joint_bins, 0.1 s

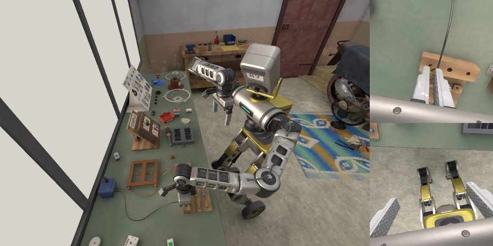R joints 126 11 -81 101 -52 97 -85, 279 23 300, 0 0 -100, 0 -100 0, 110. L joints 83 36 -77 66 -99 96 14, 563 259 76, 0 1 -100, -27 -96 -1, 8. Torso joints 329. Base. Camera 652 597 808, -23 -74 -63, -94 34 -5

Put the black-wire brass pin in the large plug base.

128 128 128 128 128 128 128 255 129 124 128 134 129 130 133 0 128 128 128 128
